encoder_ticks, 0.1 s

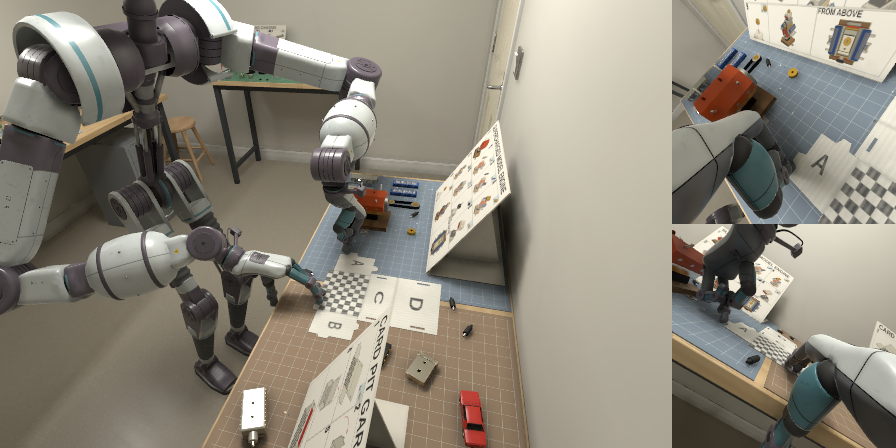R joints 18 42 -36 126 -8 -46 48, 560 -122 -11, 40 12 -91, 87 25 42, 119, tips 21 -14 152, 30 130 154, 6 130 154. L joints 87 39 -92 111 64 -93 161, 583 79 20, -3 -43 -90, -7 -90 43, 0, tips 30 -54 100, 26 -60 154, 8 -55 93. Torso joints 510. Base. Camera 1037 -635 702, -45 68 -58, 85 53 -4
2251,2528,1637,3478,1953,1524,2589,119,21,-14,152,30,130,154,6,130,154,3034,2486,999,3314,2774,992,3876,0,30,-54,100,26,-60,154,8,-55,93,510,0,0,2048

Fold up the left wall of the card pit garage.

2246,2524,1637,3467,1946,1534,2591,119,21,-14,152,30,130,154,6,130,155,3031,2485,998,3311,2770,995,3876,0,30,-54,101,26,-60,154,8,-54,93,510,0,0,2048
